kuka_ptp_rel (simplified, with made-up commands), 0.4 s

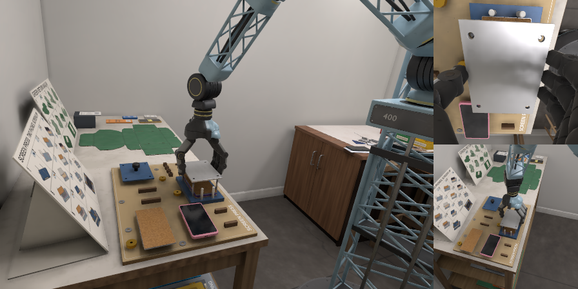R joints 20 57 -30 100 45 36 116, 551 -450 99, -2 1 -100, -97 22 2, 103, tips 0 -65 176, 30 61 178, 0 61 178, -30 61 178. Torso joints 714. Camera 1022 241 472, -58 -75 -32, -81 58 9

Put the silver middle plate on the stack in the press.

PTP_REL {A1 0.12, A2 0.41, A3 0.31, A4 -0.06, A5 0.27, A6 -0.40, A7 -0.14}
GRIP(87.9)
